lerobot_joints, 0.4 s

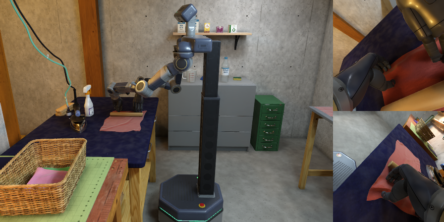R joints 59 25 -75 93 60 -86 -70, 390 -110 875, 0 0 -100, -1 100 0, 37, tips 15 19 125, 21 72 126, 4 70 126, -13 72 121, -28 75 109. L joints -13 57 -43 29 70 -63 -69, 555 -114 875, 0 0 -100, 0 100 0, 35, tips 15 -21 124, 21 -72 125, 4 -71 125, -13 -71 122, -27 -74 109. Torso joints 673. Base. Camera 127 1774 1511, 3 -95 -32, -100 -3 0
{"right_j1.pos": 58.7, "right_j2.pos": 25.5, "right_j3.pos": -75.3, "right_j4.pos": 92.6, "right_j5.pos": 59.5, "right_j6.pos": -85.7, "right_j7.pos": -69.9, "right_grip.pos": 39, "right_thumb_x.pos": 14.5, "right_thumb_y.pos": 18.7, "right_thumb_z.pos": 124.7, "right_index_x.pos": 20.7, "right_index_y.pos": 71.8, "right_index_z.pos": 125.7, "right_middle_x.pos": 4.2, "right_middle_y.pos": 70.4, "right_middle_z.pos": 125.6, "right_ring_x.pos": -12.6, "right_ring_y.pos": 72.1, "right_ring_z.pos": 121.5, "right_little_x.pos": -27.7, "right_little_y.pos": 75.0, "right_little_z.pos": 109.5, "left_j1.pos": -12.8, "left_j2.pos": 57.3, "left_j3.pos": -43.0, "left_j4.pos": 29.0, "left_j5.pos": 70.2, "left_j6.pos": -62.6, "left_j7.pos": -69.1, "left_grip.pos": 37, "left_thumb_x.pos": 15.3, "left_thumb_y.pos": -21.4, "left_thumb_z.pos": 124.4, "left_index_x.pos": 21.2, "left_index_y.pos": -72.5, "left_index_z.pos": 125.3, "left_middle_x.pos": 4.1, "left_middle_y.pos": -70.9, "left_middle_z.pos": 125.2, "left_ring_x.pos": -12.9, "left_ring_y.pos": -71.2, "left_ring_z.pos": 121.7, "left_little_x.pos": -27.1, "left_little_y.pos": -73.6, "left_little_z.pos": 109.1, "t1.pos": 673.2, "forward.pos": 0.0, "left.pos": 0.0, "turn_left.pos": 0.0}

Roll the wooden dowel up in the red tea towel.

{"right_j1.pos": 57.9, "right_j2.pos": 25.4, "right_j3.pos": -75.3, "right_j4.pos": 92.0, "right_j5.pos": 59.3, "right_j6.pos": -85.2, "right_j7.pos": -69.7, "right_grip.pos": 22, "right_thumb_x.pos": 14.5, "right_thumb_y.pos": 26.5, "right_thumb_z.pos": 124.8, "right_index_x.pos": 20.7, "right_index_y.pos": 62.6, "right_index_z.pos": 125.7, "right_middle_x.pos": 4.3, "right_middle_y.pos": 61.3, "right_middle_z.pos": 125.7, "right_ring_x.pos": -12.6, "right_ring_y.pos": 64.2, "right_ring_z.pos": 121.4, "right_little_x.pos": -27.7, "right_little_y.pos": 67.7, "right_little_z.pos": 109.5, "left_j1.pos": -12.3, "left_j2.pos": 57.2, "left_j3.pos": -43.1, "left_j4.pos": 29.0, "left_j5.pos": 70.0, "left_j6.pos": -63.0, "left_j7.pos": -69.3, "left_grip.pos": 23, "left_thumb_x.pos": 15.4, "left_thumb_y.pos": -27.6, "left_thumb_z.pos": 124.4, "left_index_x.pos": 21.2, "left_index_y.pos": -65.0, "left_index_z.pos": 125.2, "left_middle_x.pos": 4.1, "left_middle_y.pos": -63.0, "left_middle_z.pos": 125.2, "left_ring_x.pos": -12.9, "left_ring_y.pos": -63.3, "left_ring_z.pos": 121.7, "left_little_x.pos": -27.1, "left_little_y.pos": -65.7, "left_little_z.pos": 109.1, "t1.pos": 672.6, "forward.pos": 0.0, "left.pos": 0.0, "turn_left.pos": 0.0}
